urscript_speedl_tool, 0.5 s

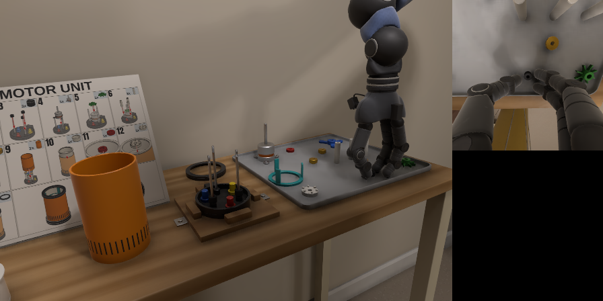R 322 281 629, 1 100 -1, 94 0 35, 22, tips 0 -23 176, 15 22 178, -15 22 178. Base. Camera 307, -2 32 95, 100 7 0

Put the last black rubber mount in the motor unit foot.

speedl(in_tool([0.000, 0.000, 0.000, 0.00, 0.00, 0.00]), a=5)
rq_move(247)
set_thumb([0.000, 0.010, 0.000])
set_index([0.000, -0.014, 0.000])
set_middle([0.000, -0.015, 0.000])
set_base([0.000, 0.000, 0.000])
